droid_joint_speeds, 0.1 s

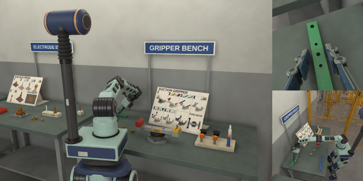R joints -8 79 -33 45 83 70 71, 763 137 881, 21 64 -74, 95 -30 1, 38. Torso joints 404. Base. Camera -1129 -410 1581, 95 19 -25, 19 -98 -3

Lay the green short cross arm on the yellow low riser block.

[0.01, 0.02, 0.00, -0.04, 0.00, 0.00, 0.01, 0.73, 0.000, 0.000, 0.000, 0.00]
